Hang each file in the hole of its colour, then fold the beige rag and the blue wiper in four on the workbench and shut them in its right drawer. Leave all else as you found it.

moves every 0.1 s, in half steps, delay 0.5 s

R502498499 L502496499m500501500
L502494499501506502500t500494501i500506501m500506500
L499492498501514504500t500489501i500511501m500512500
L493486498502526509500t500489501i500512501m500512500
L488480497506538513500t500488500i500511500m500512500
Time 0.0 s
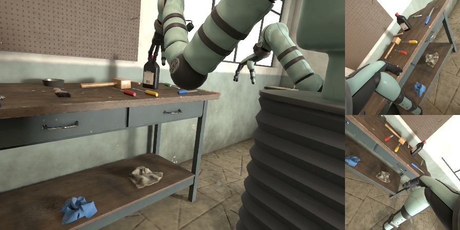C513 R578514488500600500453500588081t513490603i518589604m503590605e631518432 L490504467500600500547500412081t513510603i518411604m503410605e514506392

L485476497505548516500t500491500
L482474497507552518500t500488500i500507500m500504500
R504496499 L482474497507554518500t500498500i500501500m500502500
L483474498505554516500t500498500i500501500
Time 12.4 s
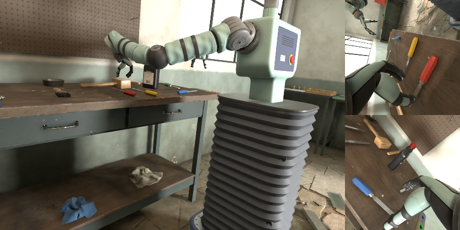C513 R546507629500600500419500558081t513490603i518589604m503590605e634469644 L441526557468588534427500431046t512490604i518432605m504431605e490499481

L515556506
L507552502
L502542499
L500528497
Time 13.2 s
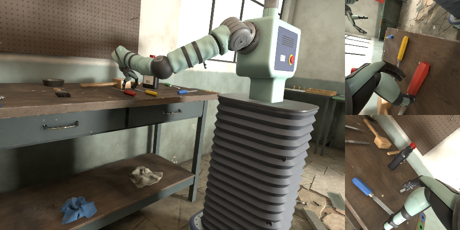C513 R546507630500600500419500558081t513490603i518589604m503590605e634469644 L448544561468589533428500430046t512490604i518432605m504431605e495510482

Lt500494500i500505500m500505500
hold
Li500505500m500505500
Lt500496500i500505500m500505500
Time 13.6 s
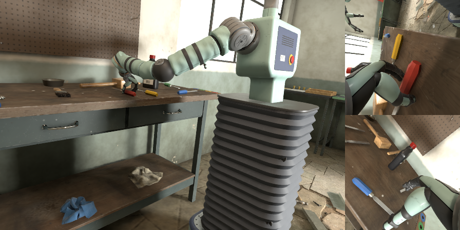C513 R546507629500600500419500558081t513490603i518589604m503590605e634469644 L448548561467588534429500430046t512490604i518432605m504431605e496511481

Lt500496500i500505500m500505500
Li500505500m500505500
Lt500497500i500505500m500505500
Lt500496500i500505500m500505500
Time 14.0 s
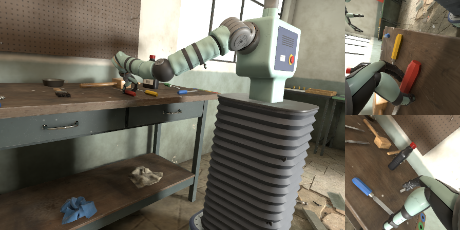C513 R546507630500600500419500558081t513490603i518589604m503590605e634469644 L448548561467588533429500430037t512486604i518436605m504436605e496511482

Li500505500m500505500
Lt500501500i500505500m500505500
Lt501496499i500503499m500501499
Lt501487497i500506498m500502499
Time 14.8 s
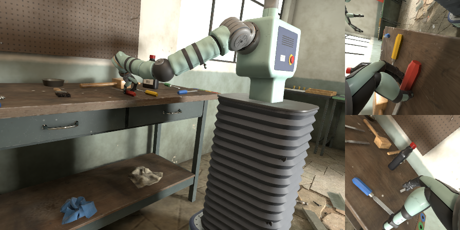C513 R546507629500600500419500558081t513490603i518589604m503590605e634469644 L448548561467588533429500430024t512482605i518446606m504446606e496511482

hold
hold
hold
L500496497
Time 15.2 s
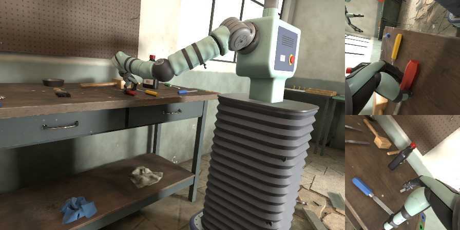C513 R546507629500600500419500558081t513490603i518589604m503590605e634469644 L448548561467588533429500430020t513478604i517445605m503445605e496511482

L499496496
hold
hold
hold
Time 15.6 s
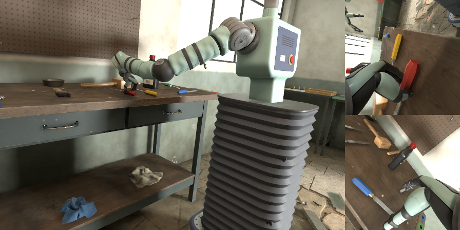C513 R546507629500600500419500558081t513490603i518589604m503590605e634469644 L448548561467588533429500430021t513479604i517446605m503445605e496511482

L500486497
L502474499
L502454499
L503436498
L506418498t500486496i500510497
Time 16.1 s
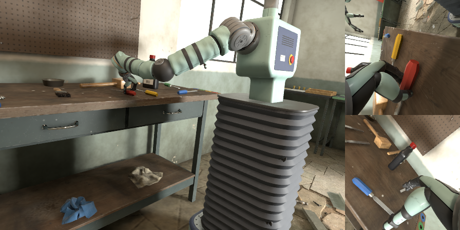C513 R546507629500600500419500558081t513490603i518589604m503590605e634469644 L448548561467588533429500430021t513479604i517446605m503445605e496511482

L506402498499498498500t500484495i500511497m500506498
L507392499t500482494i500512496m500507498
L507386499499498498500t501481494
L508384497500496497500
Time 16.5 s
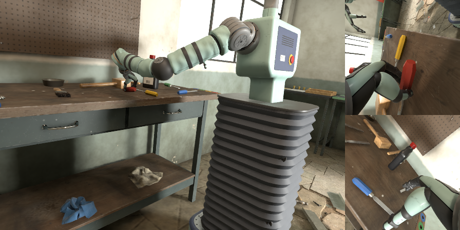C513 R546507630500600500419500558081t513490603i518589604m503590605e634469644 L448541561467588533429500430020t513478604i517446605m503445605e494507480

L510386497499496496500
L519392498495492494500
L527402496491486489500
L542418495489478483500
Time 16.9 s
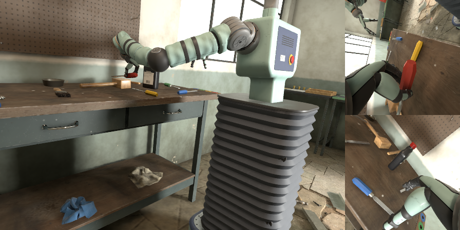C513 R546507629500600500419500558081t513490603i518589604m503590605e634469644 L449520561467589532429500429019t512478604i518447605m503445605e489497478

L549436494487472480500
L542456495486476483500
L527472496490484487500
L513486497497492492500
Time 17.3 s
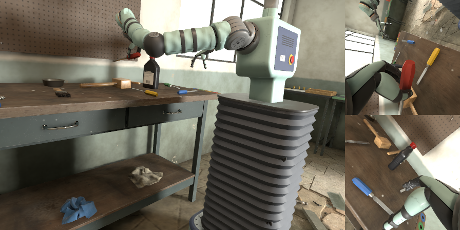C513 R546507629500600500419500558081t513490603i518589604m503590605e634469644 L452496560469591528434500425019t512477604i518447605m503445605e485483478

hold
hold
L502496496500500500500
L503496498
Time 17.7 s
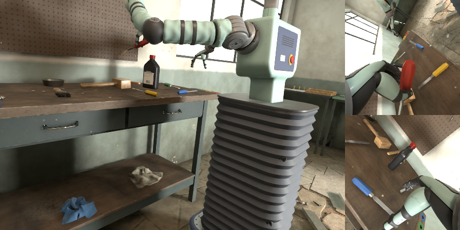C513 R546507629500600500419500558081t513490603i518589604m503590605e634469644 L461484559477596514448500415019t512477604i518447605m503445605e484474477

hold
hold
hold
R494512489t500505501i500495501m500494500
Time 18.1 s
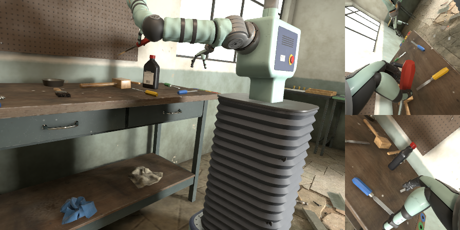C513 R546507629500600500419500558081t513490603i518589604m503590605e634469644 L462483559479597512450500413019t512477604i518447605m503445605e484473476

R485532481t500511501i500489501m500489500
R475554472t500511501i500488501m500488500
R470568462t500512500i500488500m500488500
R473560466t500511500i500490500m500488500 Lm501508497
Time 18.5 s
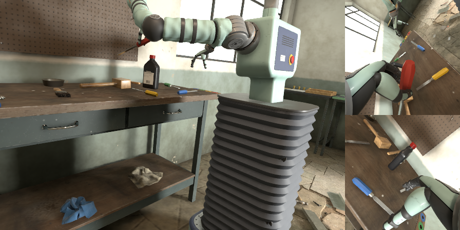C513 R546507630500600500419500558081t513490603i518589604m503590605e634469644 L463483559479597512450500413019t512477604i518447605m503445605e484473476

R483542475t500510500i500494500m500497500
R493518488t500502500i500499500m500499500
Rt500503500i500498500m500499500
Rt501517498i500489499m500492499
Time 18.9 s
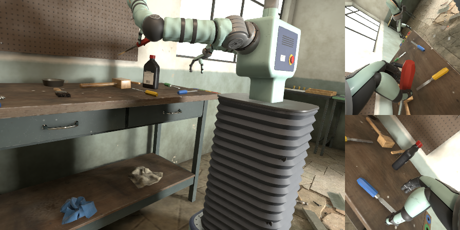C513 R542516625500600500419500558066t513500605i518578606m503579605e630473643 L463483559479597512450500413019t512477604i518447605m503445605e484473476

Rt500501500i500498500m500498500
Rt500506500i500496500m500497500
R500498497t499492500i500505500m500501500
Ri500503500
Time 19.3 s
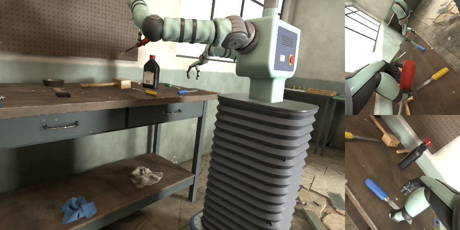C513 R538524621500600500419500558050t513509605i518570606m503572605e624480641 L462483559479597512450500413019t512478604i518447605m504445605e484473476

R495502497
R485510497
R471524495
R457534494
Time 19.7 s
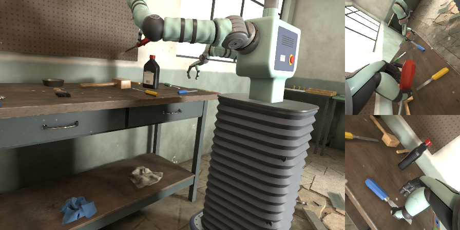C513 R538524621500600500419500558039t513515605i518565605m504568605e625480641 L462483559479597512450500413019t512478604i518447605m504445605e484473476

R457542494
R465548495
R478548495
R492546496
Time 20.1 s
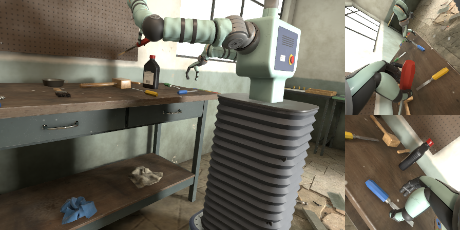C513 R535527621500600500419500558046t512510604i518568605m504568605e621483640 L463483559479597512450500413019t512478604i518447605m504445605e484473476

R502544499
R503536498
R502526499
R502516499
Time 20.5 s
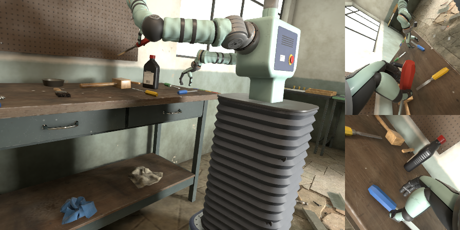C513 R527537620501600500419501558046t512510604i518568605m504568605e615488637 L462483559479597512450500413019t512478604i518447605m504445605e484473477

R502506499
hold
hold
Rt500506500i500496500m500496500
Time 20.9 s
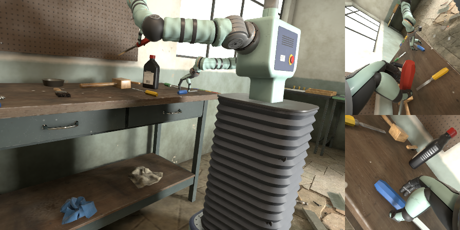C513 R526547620500600500419500558046t512510604i518568605m504568605e615495634 L463483559479597512450500413019t512478604i518447605m504445605e484473476

Ri500495500m500495500
Ri500495500
Rt500504500i500495500m500495500
Rt500504500i500495500m500496500
Ri500494500m500496500
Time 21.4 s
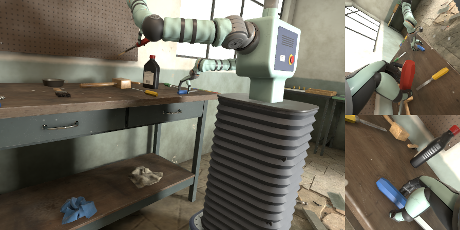C513 R526548620500600500419500558045t512511604i518568605m504568605e615495634 L462483559479597512450500413019t512478604i518447605m504445605e484473476

Rt500503500i500494500m500496500
Rt500503500i500494500m500496500
Rt500504500i500494500m500496500
Rt500499500i500494500m500496500
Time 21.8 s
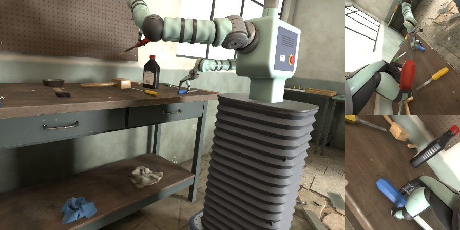C513 R526548620500600500419500558032t512517604i518561605m504562605e615495634 L462483559479597512450500413019t512478604i518447605m504445605e484473476

Rt500498500i500499499m500496500
Ri500500499m500496500
Rm500496500
Rm500495500
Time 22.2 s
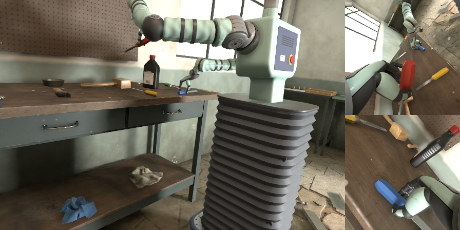C513 R526548620500600500419500558024t513519604i518555606m504557605e615495634 L462483559479597512450500413019t512478604i518447605m504445605e484473476

Rt501508499i500497499m500499499
Rt501516497i500492498m500498499
Rt502523494i499488496m500496497
Rm500494497
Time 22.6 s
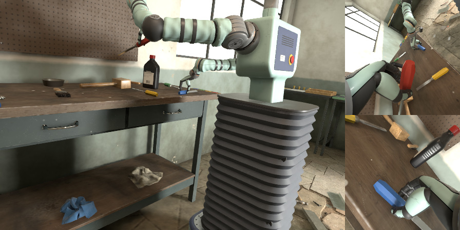C513 R526548620500600500419500558024t512517604i518554605m504553605e615495634 L462483559479597512450500413019t512478604i518447605m504445605e484473476

Ri499487496m500492497
hold
hold
Rt501520494
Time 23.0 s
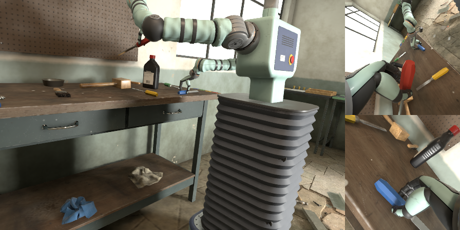C513 R526548620500600500419500558020t513520604i518553605m503553605e615495634 L462483559479597512450500413019t512478604i518447605m504445605e484473476

hold
hold
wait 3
R500486497
R502474499
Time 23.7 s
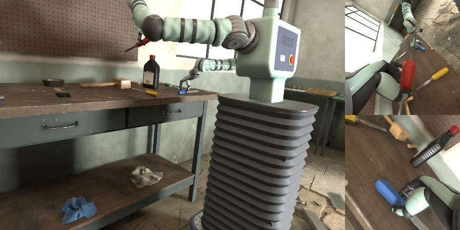C513 R526548620500600500419500558020t513520604i517552605m503552605e615495634 L462483559479597512450500413019t512478604i518447605m504445605e484473476

R503454500
R503436500
R504418502e497452515
R505404503e498442517
R505392503500498500500e501438514
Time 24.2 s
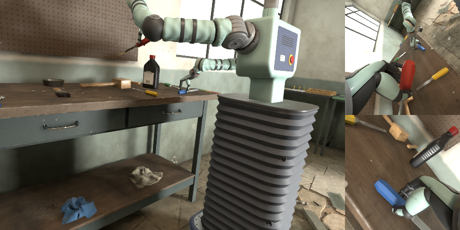C513 R526545620500600500419500558020t513520604i517552605m503552605e615494634 L462483559479597512450500413019t512478604i518447605m504445605e484473476

R507386505
R508384507500498500500
R509386508499496498500
R515392516499490498500
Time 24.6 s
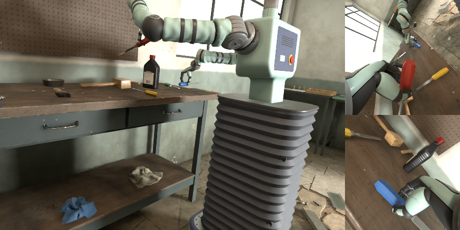C513 R527529620500600500419500558020t512520604i517552605m503552605e615484638 L462483559479597512450500413019t512478604i518447605m504445605e484474476

R522400528500484500500
R535416544500478500500
R542434553500472500500
R538454544500476500500t500520494 Lt503481494m500509496
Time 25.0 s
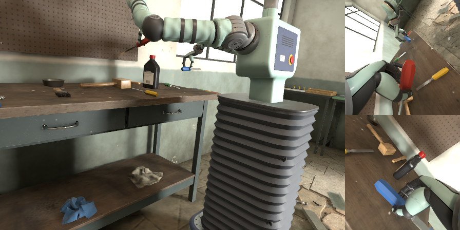C513 R528504622500600500417500556020t512520604i517552605m503552605e616469640 L462483559479597512450500413019t512478604i518447605m504445605e484473476

R526470530500484500500
R512486516500492500500
hold
hold
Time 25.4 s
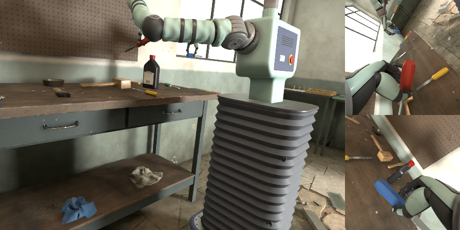C513 R535486631500600500409500542020t512520604i517552605m503552605e625462642 L462483559479597512450500413019t512478604i518447605m504445605e484473476

R501496494502500499500
R502496496
Lt500481494m501508497
L508496501499496493500
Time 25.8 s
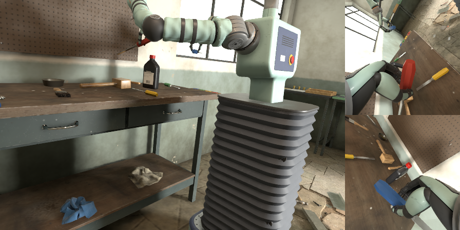C513 R538483636500600499406500534020t511520604i517552605m503553605e629462643 L463483559479597512450500413019t514478604i518447605m503446604e484473476

L517496505499490483500
L527494512499484473500
L538492516499478463500
L542494518498474456500
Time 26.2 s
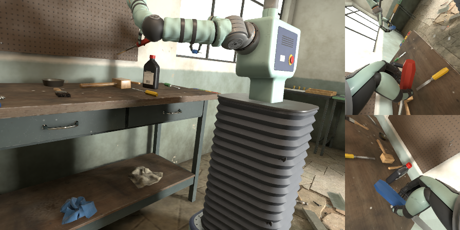C513 R538483636500600500406500534020t511520604i517552605m503553605e629461643 L463483559479597512450500413019t514478604i518447605m503446604e484473476

L545494518497474454500
L548494518498474453500
L548496518498474453500
L545496518498472453500
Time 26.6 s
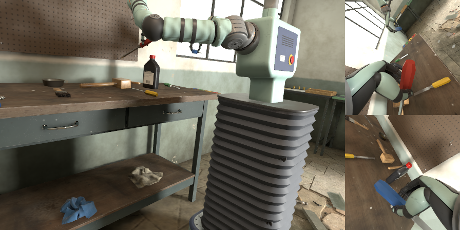C513 R538483636500600500406500534020t511520604i517552605m503553605e629461643 L469483562498600510461508408019t513478604i518447605m504446604e484473477

L546496517498472453500
L546498517498472453500
L546498517498474453500
L546498517498474453500
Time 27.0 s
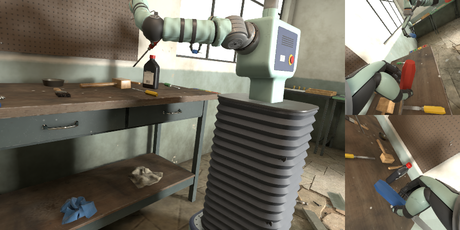C513 R538483636500600500406500534020t511520604i517552605m503553605e629461643 L480482567531595510485515402019t513478604i518447605m504446604e484474477

Rt502520494 L548498515498474453500
L547498514498474453500
L544498514498476458500
L533498509499482470500
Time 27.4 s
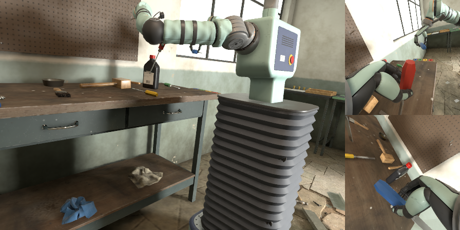C513 R538483636500600500406500534020t511520604i517552605m503553605e629461643 L491481571560578518512514402019t513478604i518447605m504446604e485477474

L519498505499488480500
L510498503500494490500
L504498499
L502498496502500499500
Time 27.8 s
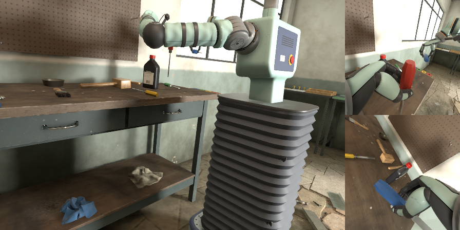C513 R538483636500600500406500534020t511520604i517552605m503553605e629461643 L502481576578555530534504406019t513478604i518447605m504446605e486480471

L500496497
L500496497
B502495500
B505486500
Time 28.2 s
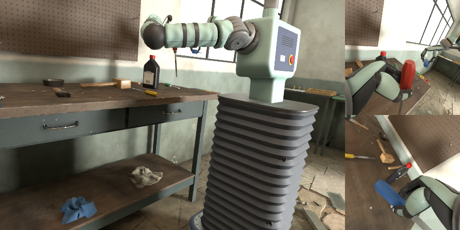C513 R538483636500600500406500534020t511520604i517552605m503553605e629462643 L505481577581547535539500408019t513478604i518447605m504446605e486481469

B509477500
B512468500
B516458500
B518450500
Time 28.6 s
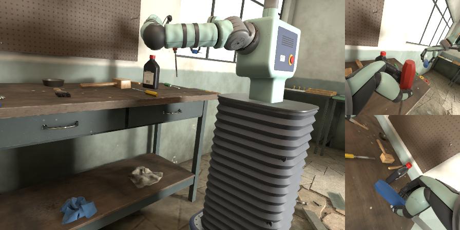C513 R538483636500600500406500534020t511520604i517552605m503553605e629462644 L504481577581547535539500408019t513478604i518447605m504446605e486481470

B520446500
Rt503520495i500487495 B522443500
Lt500481494i499510497m500508497 B523440499
B524438499
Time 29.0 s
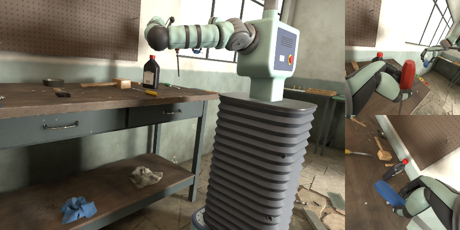C513 R544483649500600500406500535020t511520604i517552605m503553605e635462657 L510481591581547535539500408019t513478604i518447605m504446605e492481483

B523438499
B523440501
B522443501
B520447500
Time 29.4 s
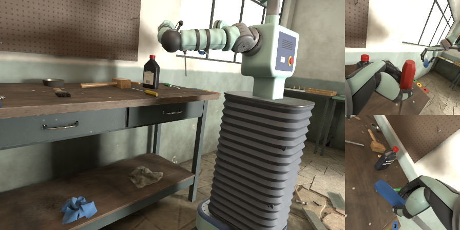C513 R557482673500600500406500534020t512520605i518552605m503552605e646462681 L523480614581547535539501408019t513478604i518447605m504446605e504481508

B517454499
L499498496500500500500 B515461499
B512469500
B509476500
